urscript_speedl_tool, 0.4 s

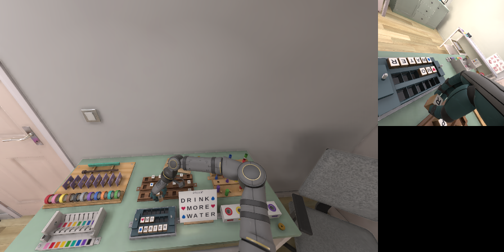R -146 646 349, 0 100 1, -88 0 -47, 17, tips 13 25 104, 18 54 105, 4 54 105. Base. Camera 723, 0 53 85, 100 0 0

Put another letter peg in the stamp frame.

speedl(in_tool([0.085, 0.078, 0.000, 0.00, -0.01, -1.47]), a=5)
rq_move(248)
set_thumb([0.000, 0.000, 0.000])
set_index([0.000, 0.000, 0.000])
set_middle([0.000, 0.000, 0.000])
set_base([0.000, 0.000, 0.000])
